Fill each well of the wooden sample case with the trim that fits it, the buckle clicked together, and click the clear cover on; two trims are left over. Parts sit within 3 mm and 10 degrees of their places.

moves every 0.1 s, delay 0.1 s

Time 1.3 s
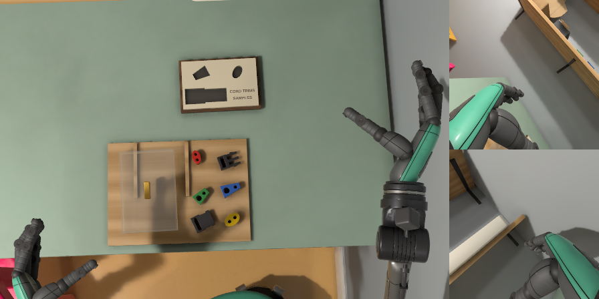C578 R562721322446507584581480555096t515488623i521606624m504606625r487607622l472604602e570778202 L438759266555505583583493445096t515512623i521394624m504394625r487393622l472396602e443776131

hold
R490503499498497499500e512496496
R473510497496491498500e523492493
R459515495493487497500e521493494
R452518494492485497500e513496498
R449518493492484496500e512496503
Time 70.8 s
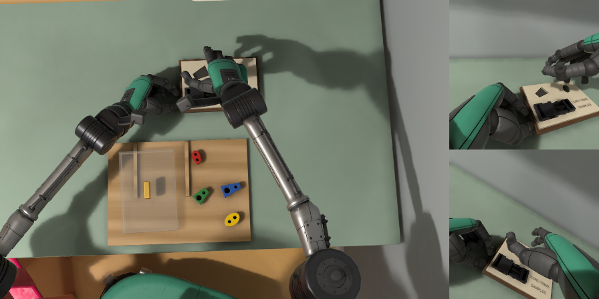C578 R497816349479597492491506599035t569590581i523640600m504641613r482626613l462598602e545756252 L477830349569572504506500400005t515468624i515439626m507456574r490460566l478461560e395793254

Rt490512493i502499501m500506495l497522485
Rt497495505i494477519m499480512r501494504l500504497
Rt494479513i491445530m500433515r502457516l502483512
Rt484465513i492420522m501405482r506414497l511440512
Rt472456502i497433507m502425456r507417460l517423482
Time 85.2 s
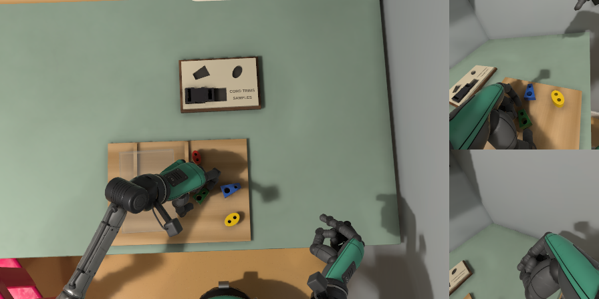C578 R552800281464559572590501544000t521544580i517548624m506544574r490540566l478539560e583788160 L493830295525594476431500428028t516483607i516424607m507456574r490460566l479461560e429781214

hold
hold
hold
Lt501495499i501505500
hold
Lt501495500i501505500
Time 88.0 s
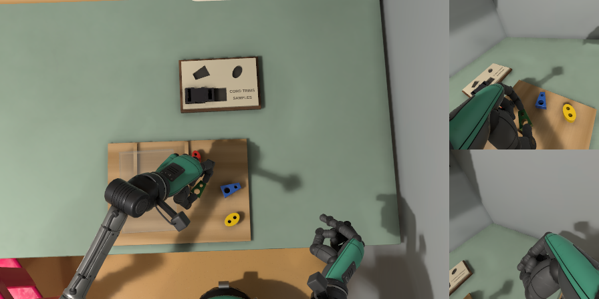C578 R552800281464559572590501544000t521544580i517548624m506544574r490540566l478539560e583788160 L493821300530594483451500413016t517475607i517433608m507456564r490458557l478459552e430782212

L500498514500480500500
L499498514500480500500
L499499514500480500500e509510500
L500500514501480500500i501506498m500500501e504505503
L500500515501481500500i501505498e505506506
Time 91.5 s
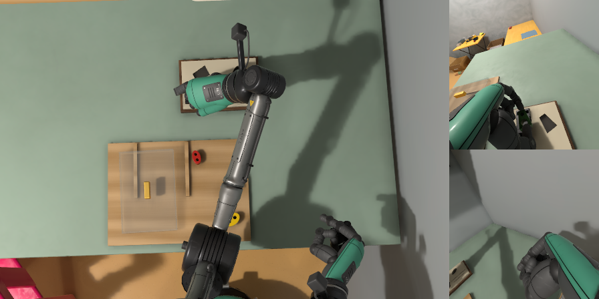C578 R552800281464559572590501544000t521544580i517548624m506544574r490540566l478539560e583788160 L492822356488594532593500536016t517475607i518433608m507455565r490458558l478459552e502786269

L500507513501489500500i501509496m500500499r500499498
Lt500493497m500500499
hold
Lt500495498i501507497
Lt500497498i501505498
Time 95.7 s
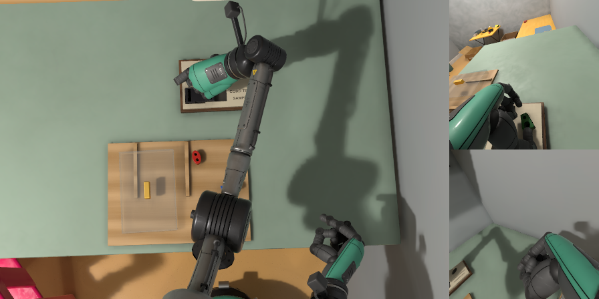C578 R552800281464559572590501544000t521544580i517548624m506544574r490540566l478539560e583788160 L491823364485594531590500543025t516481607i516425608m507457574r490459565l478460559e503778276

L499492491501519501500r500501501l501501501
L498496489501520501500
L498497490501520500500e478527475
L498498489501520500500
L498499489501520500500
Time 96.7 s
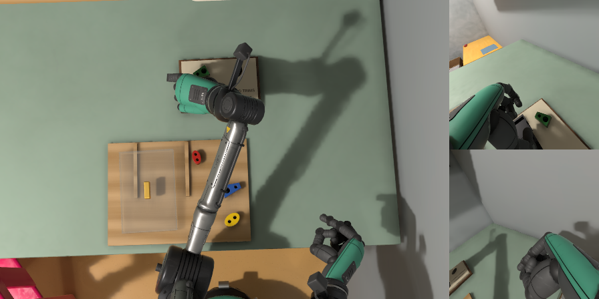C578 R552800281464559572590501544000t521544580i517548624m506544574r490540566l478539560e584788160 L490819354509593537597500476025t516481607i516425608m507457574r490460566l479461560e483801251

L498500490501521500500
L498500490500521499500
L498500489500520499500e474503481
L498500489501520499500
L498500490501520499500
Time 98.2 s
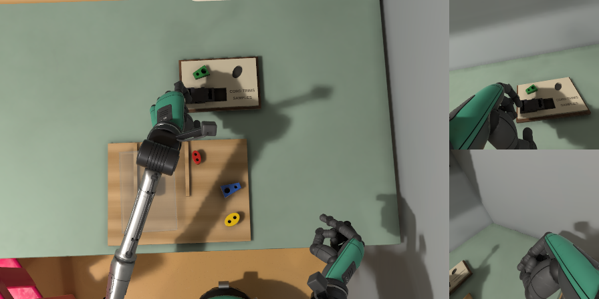C578 R552800281464559572590501544000t521544580i517548624m506544574r490540566l478539560e584789160 L489819338541591512525501403025t516481607i516425608m507457574r490460566l479461560e449797229

L499500491500520499500
L499500491499520499500
L498500491499520498500
L498500491499521498500
L499500490500521498500
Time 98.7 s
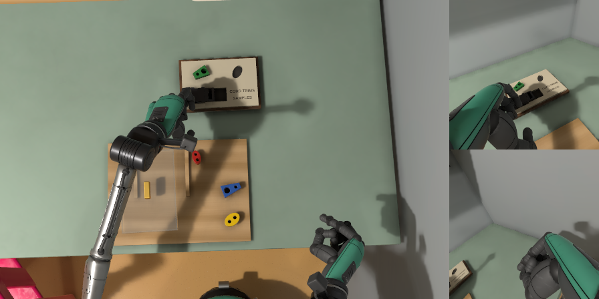C578 R552800281464559572590501544000t521544580i517548624m506544574r490540566l478539560e584789160 L488819333544590496490500400025t516481607i516425608m507457574r490460566l479461560e441792231

L499499491500520499500
L499500490499520499500
L499500491499520499500
L500500491499520499500
L500500491499520499500
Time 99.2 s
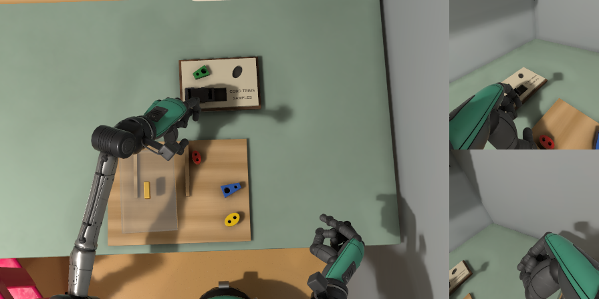C578 R552800281464559572590501544000t521544580i517548624m506544574r490540566l478539560e584789160 L488819327541589480456500410025t516481607i516425608m507457574r490460566l479461560e438788235

L500500490499521499500
L500501490499521499500
L500501491499520499500
L500501491499520499500
L500501490499520499500
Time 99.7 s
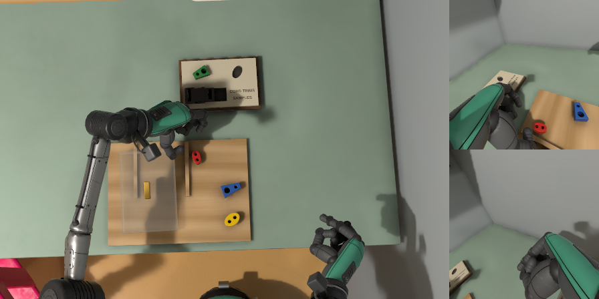C578 R552800281464559572590501544000t521544580i517548624m506544574r490540566l478539560e584789160 L488820322533588466428500431025t516481607i516425608m507457574r490460566l479461560e438785243

L500501490498520499500
L500502491498520500500
L501503491499520500500
L500505490499518500500
L500507489499515500500
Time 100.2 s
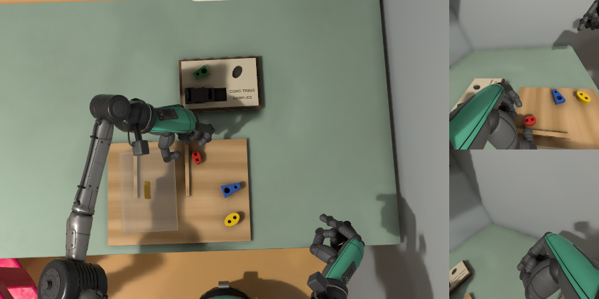C578 R552800281464559572590501544000t521544580i517548624m506544574r490540566l478539560e583789160 L487821317520587455408500460025t516481607i516425608m507457574r490460566l479461560e439782250

L500505492499509500500
hold
L500500499500501500500
hold
hold
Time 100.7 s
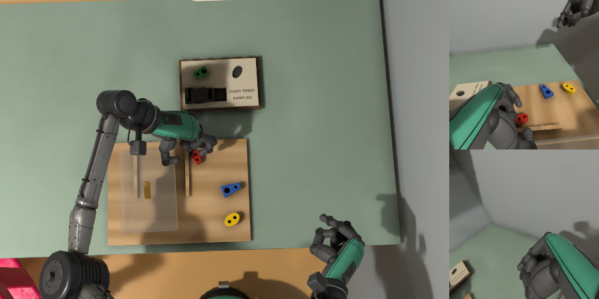C578 R552800281464559572590501544000t521544580i517548624m506544574r490540566l478539560e583789160 L487823314514587452404500471025t516481607i516425608m507457574r490460566l479461560e440781252

L505509503t500495500i500505500
L510517505
L509521504i500505500
L504519502i500503500
L501512500
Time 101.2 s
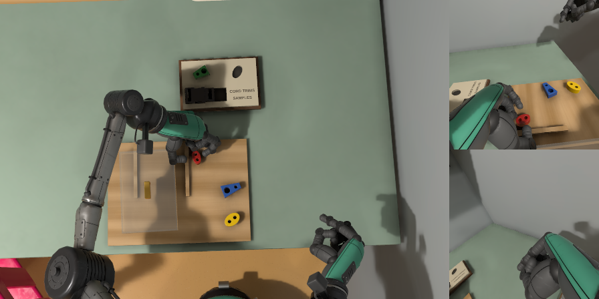C578 R552800281464559572590501544000t521544580i517548624m506544574r490540566l478539560e583789160 L490829316514586452404500471018t517477607i517431608m507457574r490460566l479461560e442782254

Lt498500500i500501500
Lt498496499i501504499m500500499r500500499l500500499
Lt498493498i501507498m500500497r500500497l500500497
Lt498491497i501507497l501500497
Lt497497500i499496501m500500501r500500502l500500501
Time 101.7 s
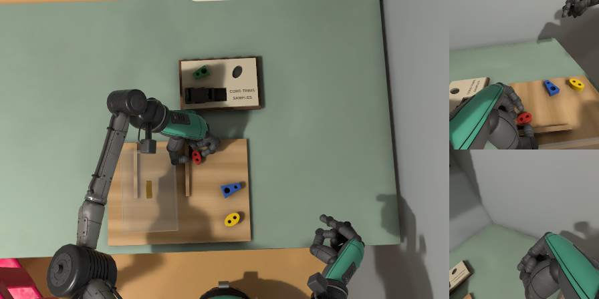C578 R552800281464559572590501544000t521544580i517548624m506544574r490540566l478539560e583789160 L490830316513587452404498471014t520476606i518437606m507457572r490460564l479461558e442782254

Li499494502r500500502l500500502
L499505498t496499501
L499496498r500500501
L500485498t495499500
L501470499
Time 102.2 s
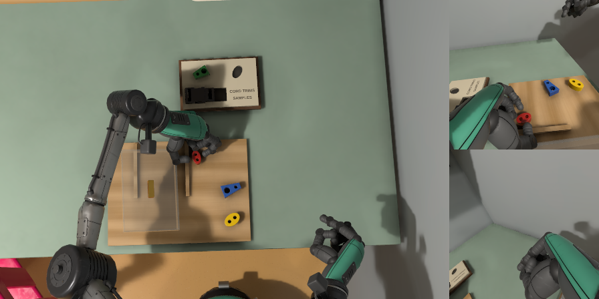C578 R552800281464559572590501544000t521544580i517548624m506544574r490540566l478539560e584789160 L490828315513587452404499471014t517474606i517432608m507457574r490460566l479461559e442782254

L501461500t500501500
L500461500t502501500
L500468500e494491503
L500482500
hold
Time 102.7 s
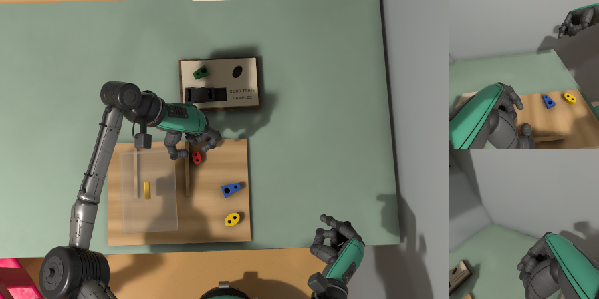C578 R552800281464559572590501544000t521544580i517548624m506544574r490540566l478539560e584788160 L490812315514587453404500471015t517474606i517432608m507457574r490460566l479461559e439779254

L500499500
hold
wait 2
R500499500 L500499500
R500493500e499493500 L500494500e505500499
R500484500e499483499 L500485500e509497499
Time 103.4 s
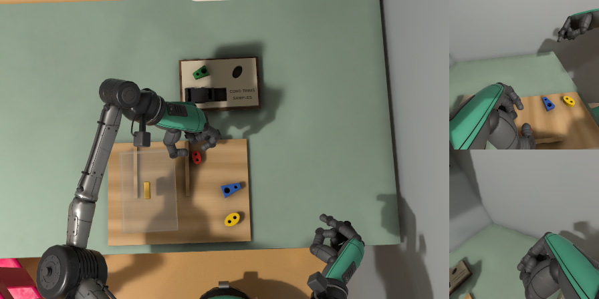C578 R552800281464559572590501544000t521544580i517548624m506544574r490540566l478539560e583788160 L490811316514587452404500471015t517474606i517432608m507457574r490460566l479461559e439779254

R500475500e498475499 L500476499500500499500e511491499
R500473499e498473499 L500473499e509486500
R499474499e498474498 L500474499e507484500
R500478499e498475498 L500478500e507484500
R500485500e497477497 L500485500500500501500e507484499
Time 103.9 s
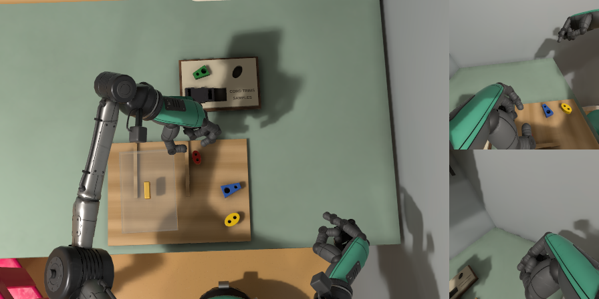C578 R552788281464559572590501544000t521544580i517548624m506544574r490540566l478539560e583775159 L490799315515587452404501471015t517474606i517432608m507457574r490460566l479461559e444772254

Re498485497 L500493500e506490499
R500500500 Le504497500
hold
hold
hold
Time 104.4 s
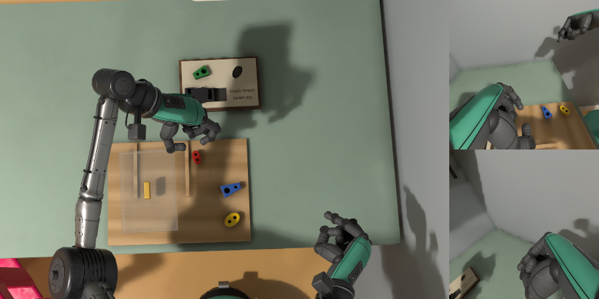C578 R552786281464559572590501544000t521544580i517548624m506544574r490540566l478539560e582771159 L490797315514587452404500471015t517474606i517432608m507457574r490460566l479461559e446770254

hold
L499501500500492500500t500502500i500498500e491499492
L499504500500484500500e487502482
L499506499500480500500t500501500i500499500e490508476
L499506499500480500500e496512475
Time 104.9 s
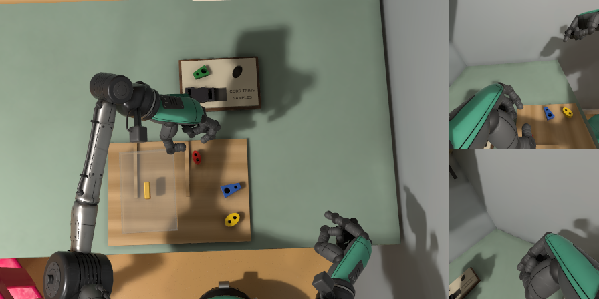C578 R552785281464559572590501544000t521544580i517548624m506544574r490540566l478539560e582771159 L490798316521587454409500458017t517476606i517430608m507457574r490460566l479461559e442771248

L499506499500479500500e498513474
L499505500501479500500
L500505500501480500500
L499506499500480500500
L500506499500480500500
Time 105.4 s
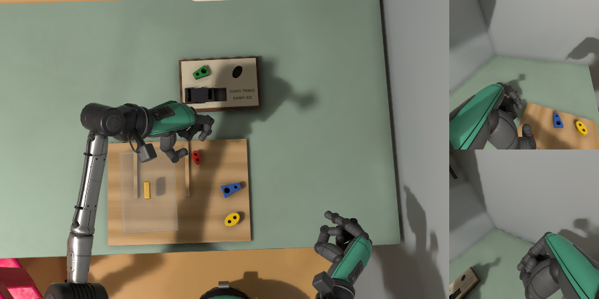C578 R552785281464559572590501544000t521544580i517548624m506544574r490540566l478539560e582771159 L490801316535587465430500429017t517476606i517431608m507457574r490460566l479461559e442777235

L500506499500480500500
L500505499501480500500
L499506499500480500500
L500506499500480500500
L500506498500480500500
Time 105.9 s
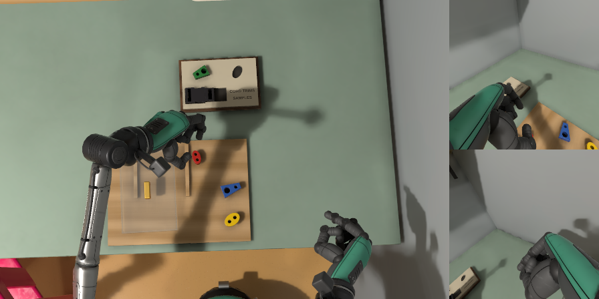C578 R552785281464559572590501544000t521544580i517548624m506544574r490540566l478539560e582771159 L490804316545587479459500409017t517476606i517431608m507457574r490460566l479461559e445782223

L500506498501479500500
L500506499501479500500e508504477
L501506499500480500500e498498480
L501506499500480500500e491493482
L501506498500480500500e490493484
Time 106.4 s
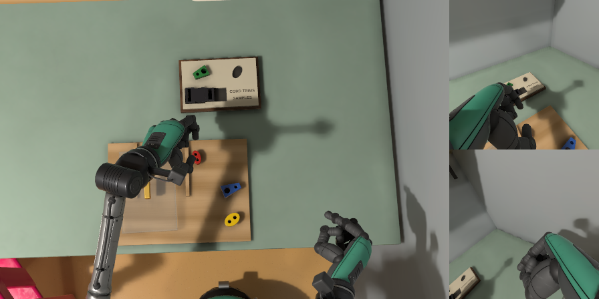C578 R552785281464559572590501544000t521544580i517548624m506544574r490540566l478539560e582771159 L491807316550587497493500400017t517476606i517431608m507457574r490460566l479461559e447783212

L501505498500480500500e493495486
L501506498500480500500e497497488
L501505499500480500500e500499490
L501506499500480501500e503500493
L501506499500479501500e504502495
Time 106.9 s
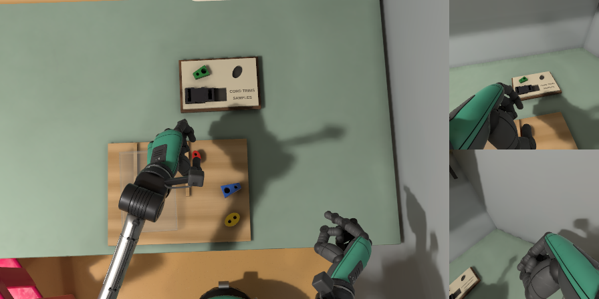C578 R552785281464559572590501544000t521544580i517548624m506544574r490540566l478539560e582771159 L491810316548586514528500404017t517476606i517431608m507457574r490460566l479461559e446781206

L501506499501479500500e505502497
L502506500501480500500e506504500
L502505500500480500500e506504504
L502505500500480500500e505504507
L501506499500479500500e503503510
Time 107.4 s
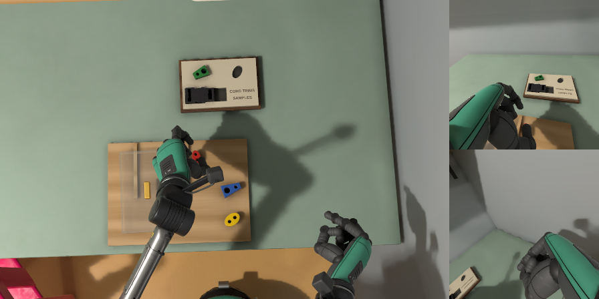C578 R552785281464559572590501544000t521544580i517548624m506544574r490540566l478539560e582771159 L491813317540586530560500420017t517476606i517431608m507457574r490460566l479461559e448783207

L502507499500479500500e502503514
L502506500500480500500e502503518
L502506500500480501500e502503521
L502506500500480501500e502502524
L502505500500480500500e504502526
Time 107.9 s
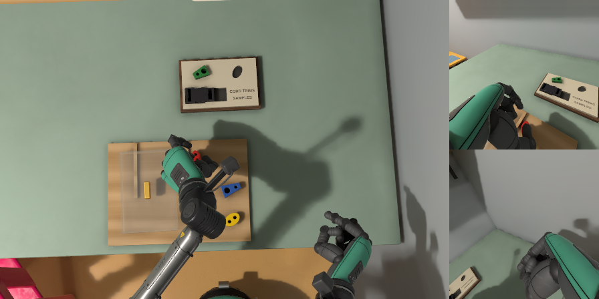C578 R552785281464559572590501544000t521544580i517548624m506544574r490540566l478539560e582771159 L492816317529586541582500443017t517476606i517431608m507457574r490460566l479461559e449784213

L502505500500480500500e513506520
L502506500500479500500e524511514
L502506500500479500500e530512511
L502506500499480500500
L502505500499480500500
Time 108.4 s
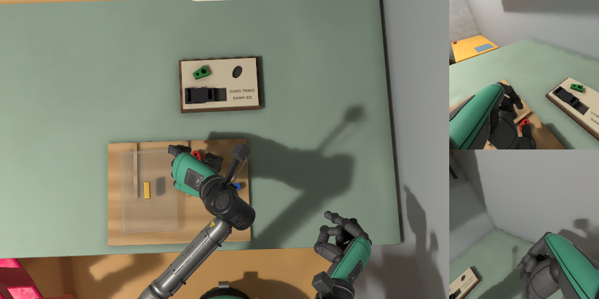C578 R552785281464559572590501544000t521544580i517548624m506544574r490540566l478539560e582771159 L492819317510586550598500480017t517476606i517431608m507457574r490460566l479461559e460788223

L502506501500480500500
L502506501500480500500
L503506501500480500500
L502505501500479500500
L502505500500481500500
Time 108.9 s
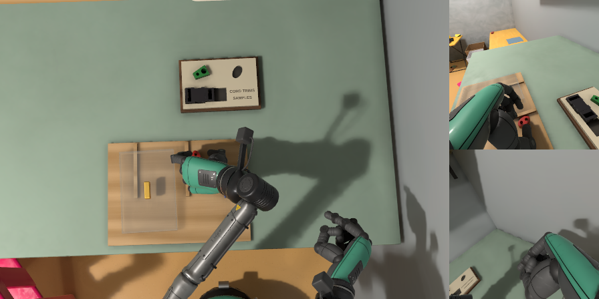C578 R552785281464559572590501544000t521544580i517548624m506544574r490540566l478539560e582771159 L492822318493587550599500514017t517476606i517431608m507457574r490460566l479461559e475791228

L501503500500488501500e514499510
L501501500500495501500
L500500501500499500500
L500500500
hold
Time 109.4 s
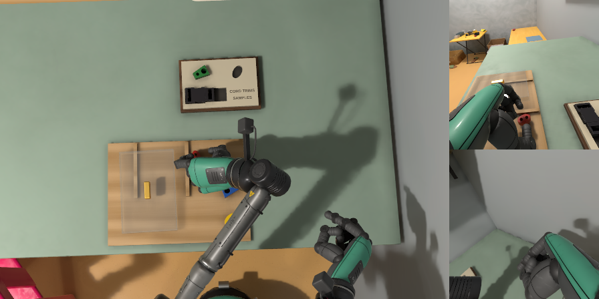C578 R552785281464559572590501544000t521544580i517548624m506544574r490540566l478539560e582771159 L492823318485587548596500529017t517476606i517431608m507457574r490460566l479461559e479791231

L500500499499504500500
L500500499498510500500
L499500499497515500500
L499500499497516500500
L500500499497517500500
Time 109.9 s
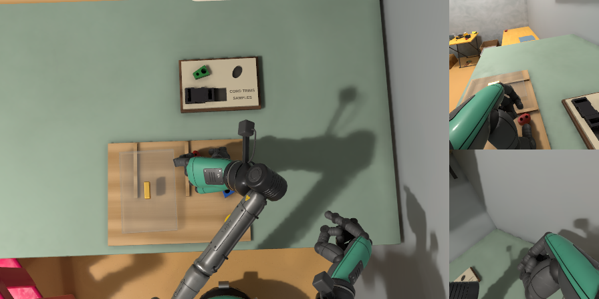C578 R552785281464559572590501544000t521544580i517548624m506544574r490540566l478539560e582771159 L493824318492588547599501515017t517476606i517431608m507457574r490460566l479461559e473791228

L500500500497517499500
L500500500497517499500
L499500500497517500500e477496496
L500500499498513500500
L500500499499507500500
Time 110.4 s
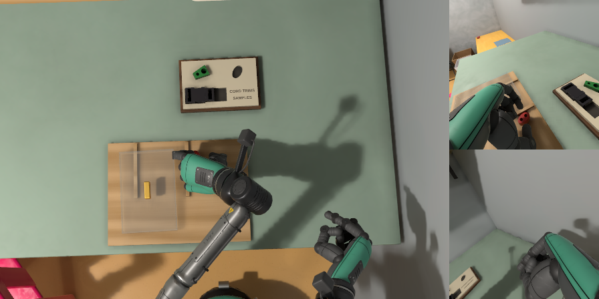C578 R552785281464559572590501544000t521544580i517548624m506544574r490540566l478539560e582772159 L493824317506590542599501486017t517476606i517431608m507457574r490460566l479461559e463790225

hold
hold
L493508501499507500500
L488515502499513500500
L488519501500511500500
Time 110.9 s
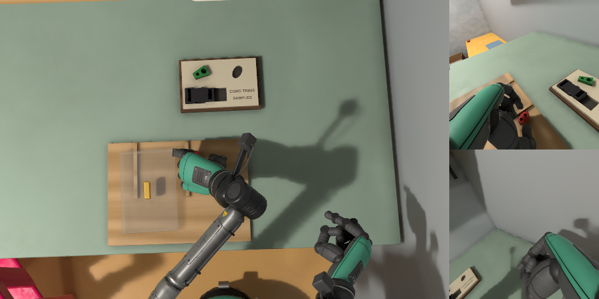C578 R552785281464559572590501544000t521544580i517548624m506544574r490540566l478539560e582771159 L492826317510591541597500476017t517476606i517431608m507457574r490460566l479461559e459788223

L494517500
L499512499500502500500
L501505499500501500500
L500501500
L499500500
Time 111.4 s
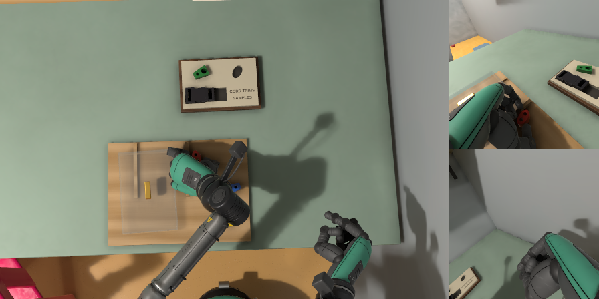C578 R552785281464559572590501544000t521544580i517548624m506544574r490540566l478539560e582771159 L490832317513591540595500469017t517476606i517431608m507457574r490460566l479461559e457788221

hold
Lt500495500i500505500
hold
Li500505500
Li501505500
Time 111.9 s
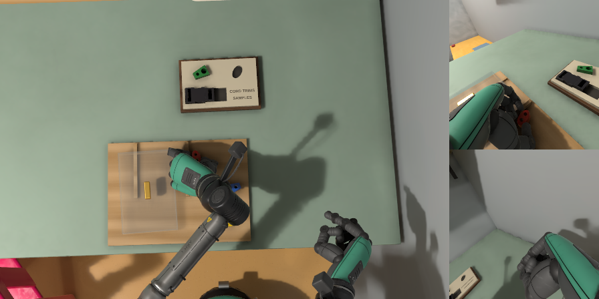C578 R552785281464559572590501544000t521544580i517548624m506544574r490540566l478539560e582771159 L490832317513591540595500469011t517472606i517435608m507457574r490460566l479461559e457788221

Lt501498500i501505500
Li501505500
Lt500500499i500501499
Lt500497498i500503498m500500498r500499498l500499499
Lt500494497i501505497m500500497r500500497l501500497
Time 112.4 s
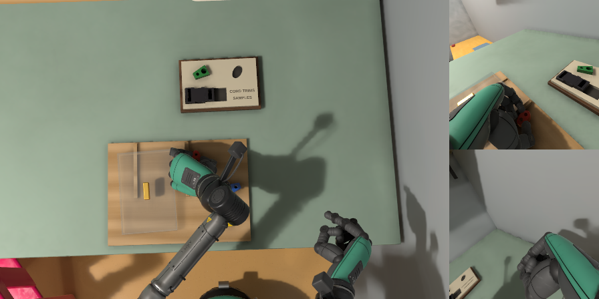C578 R552785281464559572590501544000t521544580i517548624m506544574r490540566l478539560e582771159 L490832317513591540595500469008t517471606i518439608m507457574r490460566l479461559e456788221

Lt500494497i501506497m500500497l501500497
Lt500493497i501508496m500500497r500500497l501500497
Lt501496499i501507498m500500497r500500497
Lt501498499i501505499m500500497l500500498
Lt500498499m500500497r499500497l500500498
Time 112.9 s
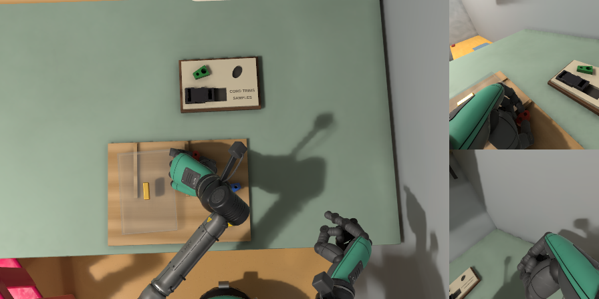C578 R552785281464559572590501544000t521544580i517548624m506544574r490540566l478539560e582771159 L490832317513591540595500469006t518469606i518439608m507457569r491460561l479461555e457788221

Lm500500497l500499498
Lm500499498r500499498
L500496500
L500488500e497498503
L502480506500501500500r499498499l500499500e498498508
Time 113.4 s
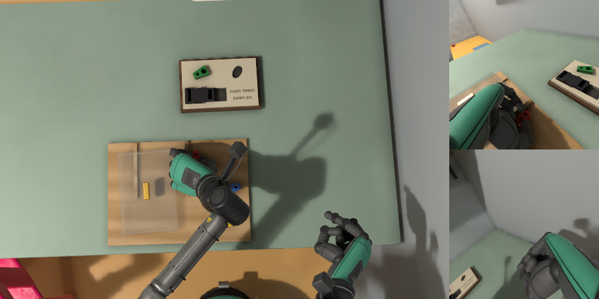C578 R552785281464559572590501544000t521544580i517548624m506544574r490540566l478539560e582771159 L490831317513591540595500469006t517469607i518439608m507456565r491459559l479460553e456787222

L506475516500502500500e502498517
L512478529500504500500e509500527
L517486542500505500500e515499537
L519495551500505500500e521498542
L520498554500505500500i500505497e524494543
